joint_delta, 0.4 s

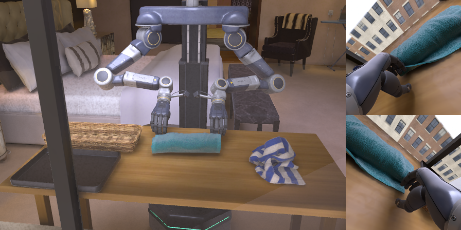R joints 51 50 -132 120 -18 -84 95, 378 -89 33, 26 0 -97, 97 1 26, 36, tips 15 21 124, 21 72 125, 4 72 125, -13 72 122, -28 75 109. L joints 89 38 -142 122 -25 -67 71, 381 132 33, 26 0 -97, -97 -1 -26, 36, tips 15 -21 124, 21 -72 125, 4 -72 125, -13 -72 121, -27 -74 109. Torso joints 570. Base. Camera 1648 150 617, -92 -14 -36, -15 99 -1

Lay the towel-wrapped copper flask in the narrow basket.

R499513556566571455445499t500500500i500500500m500501500r500500500l500500500 L505501540574574438424501i500500500m500499500r500500500l500500500
